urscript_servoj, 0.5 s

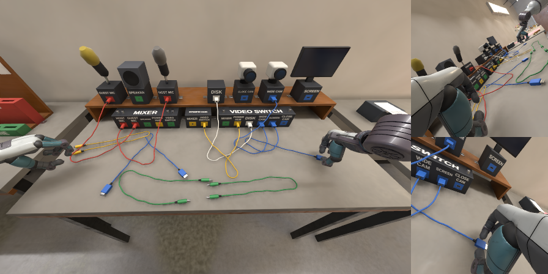R joints 125 92 -102 132 46 -71 76, 578 -467 36, -1 -1 -100, 90 -44 0, 12, tips 24 35 134, 26 81 135, 8 55 93. L joints 123 104 -105 108 158 -45 -90, 550 510 67, 32 -39 -87, -54 68 -50, 9, tips 24 -37 133, 26 -79 136, 8 -54 93. Torso joints 327. Base. Head 0 45. Camera 247 0 479, 71 0 -71, 0 -100 0
servoj([2.1809, 1.5990, -1.7766, 2.3029, 0.8114, -1.2308, 1.3205]) # right
rq_move(230) # right
set_thumb([0.024, 0.035, 0.134]) # right
set_index([0.026, 0.081, 0.135]) # right
set_middle([0.008, 0.055, 0.093]) # right
servoj([2.1444, 1.8136, -1.8394, 1.8768, 2.7637, -0.7831, -1.5687]) # left
rq_move(236) # left
set_thumb([0.024, -0.037, 0.133]) # left
set_index([0.026, -0.079, 0.136]) # left
set_middle([0.008, -0.054, 0.093]) # left
set_torso([0.327])
set_base([0.000, 0.000, 0.0000])
set_head([0.0004, 0.7849])

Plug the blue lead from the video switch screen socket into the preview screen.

servoj([2.1616, 1.5660, -1.7829, 2.2656, 0.7963, -1.2085, 1.3307]) # right
set_middle([0.008, 0.054, 0.094]) # right
servoj([2.1444, 1.8125, -1.8400, 1.8757, 2.7643, -0.7830, -1.5690]) # left
set_thumb([0.024, -0.037, 0.134]) # left
set_middle([0.008, -0.054, 0.092]) # left
